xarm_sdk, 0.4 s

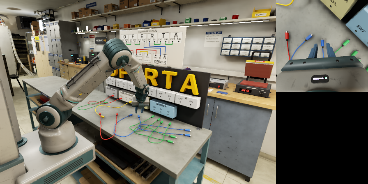R 588 -52 917, 29 33 -90, 74 -68 -1, 30. Base. Camera -177 -680 1363, 73 61 -29, 65 -76 2
arm.set_servo_cartesian([587.7, -51.7, 917.1, -179.2, -25.7, 47.0])
arm.set_gripper_position(230)
base.move(0.0, 0.0, 0.0)

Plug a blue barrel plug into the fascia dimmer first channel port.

arm.set_servo_cartesian([589.0, -51.4, 912.2, -179.4, -25.8, 47.3])
base.move(0.2, 0.0, 0.0)
